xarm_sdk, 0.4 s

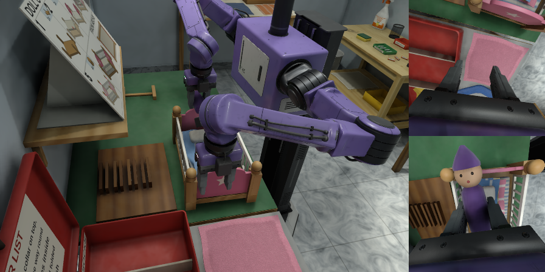R 351 63 216, -1 -11 -99, -100 5 0, 41. L 435 434 231, 0 0 -100, -100 6 0, 55. Base. Camera 656 888 793, -29 -72 -63, -94 34 5
right.set_servo_cartesian([351.2, 62.9, 215.6, 179.8, -6.6, -92.7])
right.set_gripper_position(370)
left.set_servo_cartesian([434.6, 433.6, 231.3, -180.0, -0.1, -93.3])
left.set_gripper_position(497)
base.move(0.0, 0.0, 0.0)

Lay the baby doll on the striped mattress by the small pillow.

right.set_servo_cartesian([343.0, 119.6, 200.2, 180.0, -6.8, -97.5])
right.set_gripper_position(331)
left.set_servo_cartesian([434.6, 433.5, 231.6, -179.9, -0.2, -93.3])
